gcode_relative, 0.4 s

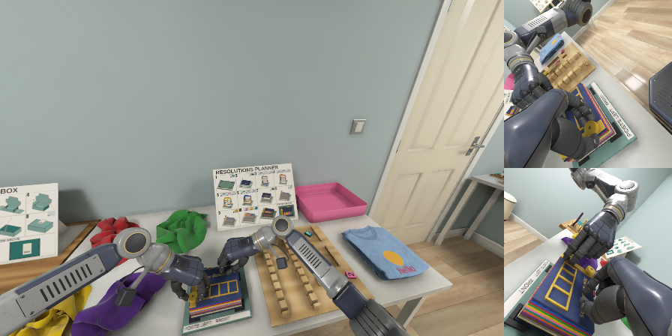R 493 -13 83, 1 44 -90, 0 90 44, 0, tips 15 39 122, 16 59 125, 6 44 74, -10 40 66, -22 39 59. L 440 87 86, 0 1 -100, 10 100 1, 18, tips 16 -31 124, 24 -64 125, 6 -64 125, -10 -42 56, -22 -42 51. Base. Head -12 24. Camera 120 -19 616, 89 -19 -41, -21 -98 0

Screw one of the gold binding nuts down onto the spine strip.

T1 G91 G1 X0.2 Y-0.4 Z-0.1 A0.0 B0.0 C0.0 S24.4
T2 G91 G1 X-0.3 Y-0.2 Z-0.1 A0.2 B0.1 C-45.7 S3.6
